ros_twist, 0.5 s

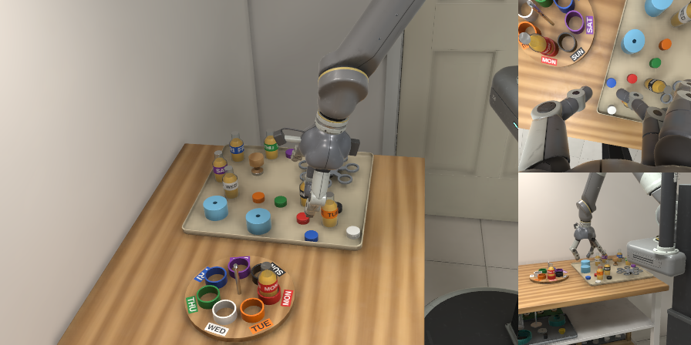R 580 115 145, 23 -4 -97, -4 -100 4, 42, tips 0 -34 176, 30 123 159, 0 31 178, -30 115 165. Camera 649 1055 864, 3 -82 -57, -100 2 -8

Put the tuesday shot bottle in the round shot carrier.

twist: {linear: {x: -0.093, y: -0.138, z: -0.043}, angular: {x: 0.02, y: 0.11, z: -0.37}}
gripper: {position: 0.042}
thumb: {thumb_x: 0.000, thumb_y: 0.000, thumb_z: 0.000}
index: {index_x: 0.000, index_y: 0.000, index_z: 0.000}
middle: {middle_x: 0.000, middle_y: 0.000, middle_z: 0.000}
ring: {ring_x: 0.000, ring_y: 0.003, ring_z: -0.002}
